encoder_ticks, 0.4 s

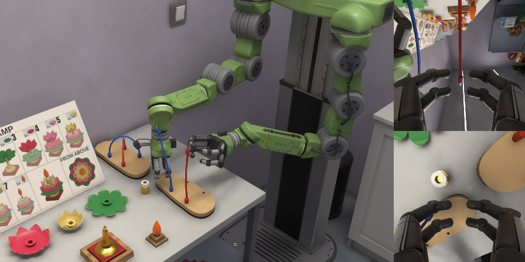R joints -5 3 77 17 139 120 -91, 567 -152 50, 0 0 -100, -57 -83 0, 24, tips 19 -20 131, 18 20 131, -18 19 131, -18 -19 130. L joints -41 -11 7 108 84 46 151, 551 -4 195, 99 -3 12, 2 100 7, 29, tips 18 23 131, 18 -23 130, -18 -22 131, -18 22 131. Torso joints 678. Base. Camera 1553 953 1133, -62 -59 -52, -70 71 3
1988,2080,2923,2244,3634,3409,1013,24,19,-20,131,18,20,131,-18,19,131,-18,-19,130,1577,1917,2125,3281,2998,2571,3769,29,18,23,131,18,-23,130,-18,-22,131,-18,22,131,678,0,0,2048

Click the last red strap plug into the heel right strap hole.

1988,2066,2891,2274,3647,3385,1104,24,19,-20,131,18,20,131,-18,20,131,-18,-20,131,1629,1950,2130,3249,3064,2499,3787,29,18,23,131,18,-22,131,-18,-22,131,-18,21,131,678,0,0,2048
